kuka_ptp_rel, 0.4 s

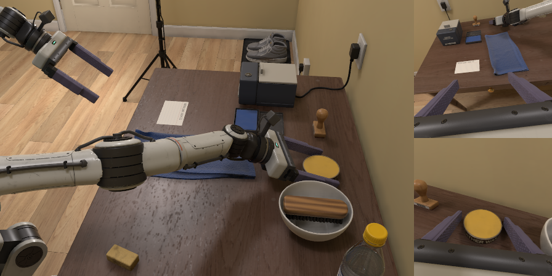R joints 92 32 -124 47 -144 38 96, 801 -493 18, 77 -48 -41, -53 -85 0, 108. L joints 103 46 -87 129 -112 57 -129, 472 24 142, 57 -52 -64, -68 -74 0, 128. Torso joints 168. Camera 123 -897 688, 48 62 -62, 79 -62 -1

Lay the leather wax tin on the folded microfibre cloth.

R: PTP_REL {A1 -0.01, A2 -0.01, A3 0.00, A4 -0.06, A5 0.10, A6 -0.06, A7 -0.10}
R: GRIP(81.2)
